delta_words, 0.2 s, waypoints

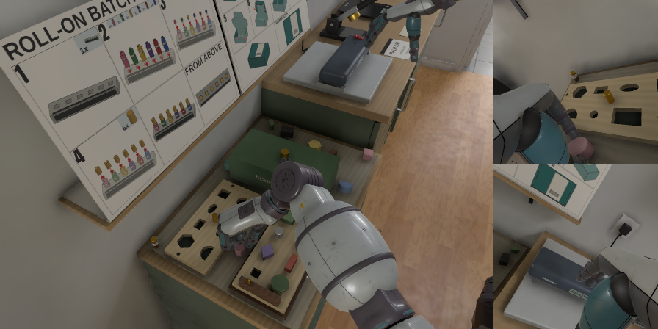R 426 500 989, -3 100 2, -78 -4 63, 119, tips 21 -14 152, 30 130 154, 6 130 155. L -35 743 471, -4 100 -1, 98 4 17, 11, tips 21 -35 153, 23 -78 155, 8 -54 89. Camera 783, -1 70 71, 100 2 0

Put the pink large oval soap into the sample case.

R right 0t500500500i500500500m500500500 L right 7 up 21 away 3 cw 1 close 11t501489498i502509497m500500496
